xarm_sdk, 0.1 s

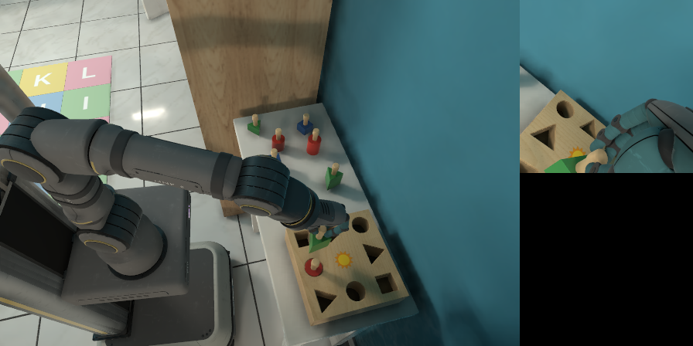R 472 -90 180, -1 0 -100, 100 -3 -1, 8, tips 13 29 104, 20 50 105, 5 49 105. Base. Camera 355 -315 725, 3 55 -84, 100 -10 -3
arm.set_servo_cartesian([472.4, -90.2, 179.8, -179.4, -0.2, 88.4])
arm.set_gripper_position(85)
arm.move_thumb(13.0, 29.1, 103.7)
arm.move_index(20.3, 50.1, 105.3)
arm.move_middle(5.0, 49.4, 104.7)
base.move(0.0, 0.0, 0.0)

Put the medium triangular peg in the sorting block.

arm.set_servo_cartesian([473.3, -155.0, 178.7, -179.7, 0.1, 98.4])
arm.set_gripper_position(0)
arm.move_thumb(13.8, 39.2, 100.4)
arm.move_index(19.1, 45.2, 103.0)
arm.move_middle(4.9, 45.5, 102.9)
base.move(-0.2, 0.1, 0.0)
